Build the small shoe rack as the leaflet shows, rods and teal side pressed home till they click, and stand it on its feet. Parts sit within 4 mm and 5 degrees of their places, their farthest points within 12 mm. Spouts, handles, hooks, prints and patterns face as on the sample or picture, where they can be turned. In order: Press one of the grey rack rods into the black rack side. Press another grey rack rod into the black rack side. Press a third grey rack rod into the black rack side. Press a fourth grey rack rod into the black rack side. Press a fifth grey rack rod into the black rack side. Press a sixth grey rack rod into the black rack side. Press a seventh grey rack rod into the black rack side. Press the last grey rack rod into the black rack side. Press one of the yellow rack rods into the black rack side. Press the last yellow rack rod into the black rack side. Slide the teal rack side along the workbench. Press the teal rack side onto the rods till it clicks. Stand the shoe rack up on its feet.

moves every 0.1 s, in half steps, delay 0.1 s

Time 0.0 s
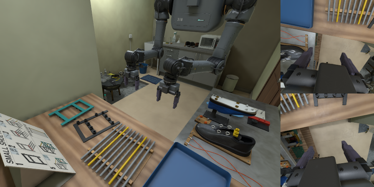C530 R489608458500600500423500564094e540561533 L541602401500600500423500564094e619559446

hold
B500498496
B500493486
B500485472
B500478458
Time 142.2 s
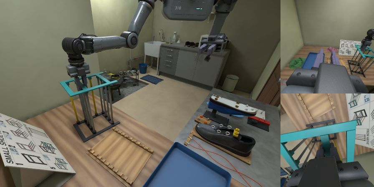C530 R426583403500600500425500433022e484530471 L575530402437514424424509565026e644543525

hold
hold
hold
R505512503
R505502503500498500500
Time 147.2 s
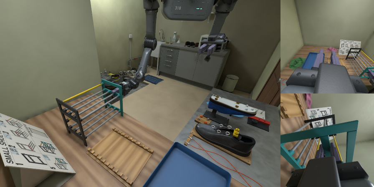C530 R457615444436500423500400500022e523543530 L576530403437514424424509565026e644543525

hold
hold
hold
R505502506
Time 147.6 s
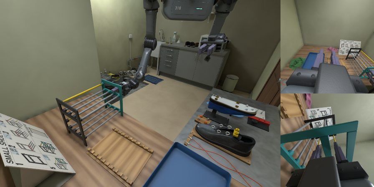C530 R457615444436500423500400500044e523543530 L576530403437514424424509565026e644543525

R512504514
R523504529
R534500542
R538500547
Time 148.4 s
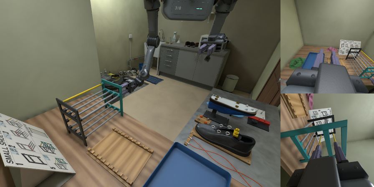C530 R468616457436501423500400499044e531540538 L576530403437514424424509565026e644543525

hold
hold
hold
hold
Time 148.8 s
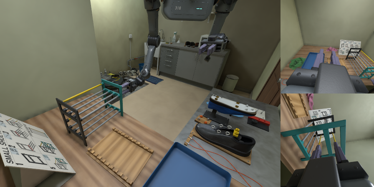C530 R469615459436500423500400499044e531539539 L576530403437514424424509565026e644543525

hold
hold
hold
hold
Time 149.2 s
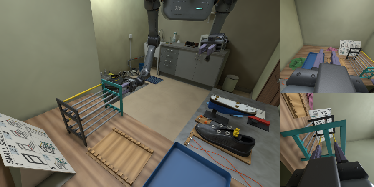C530 R469615459436500423500400500044e531539539 L576530403437514424424509565026e644543525

hold
hold
hold
hold
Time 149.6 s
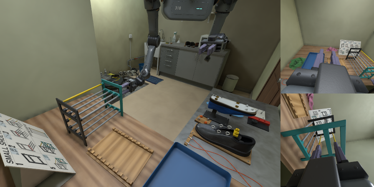C530 R469615459436500423500400500044e531539539 L576530403437514424424509565026e644543525

done
